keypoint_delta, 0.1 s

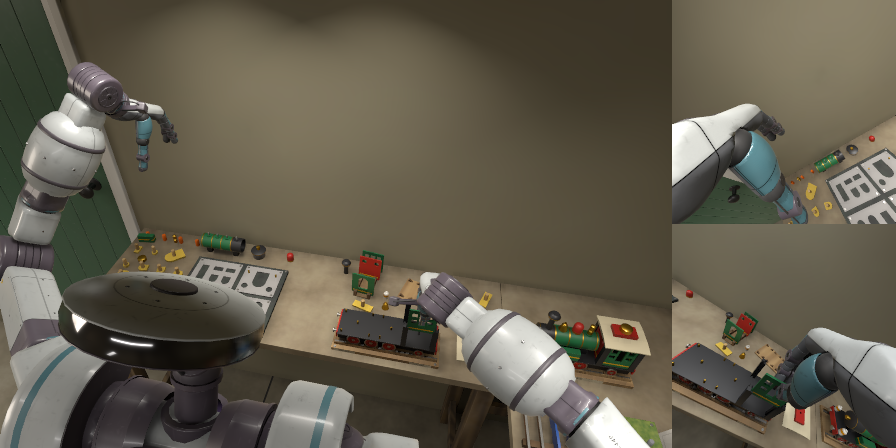R 230 908 741, 2 100 10, 23 -10 97, 0, tips 21 49 153, 34 68 154, 10 69 154. L -468 639 1060, 0 100 0, -21 0 -98, 119, tips 22 14 152, 33 -129 154, 9 -130 154. Base. Camera 1115, 0 64 77, 100 -1 0

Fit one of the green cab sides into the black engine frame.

R500504500t501512496i499495498m499495498 L500500500i500500500m500500500 B500500500
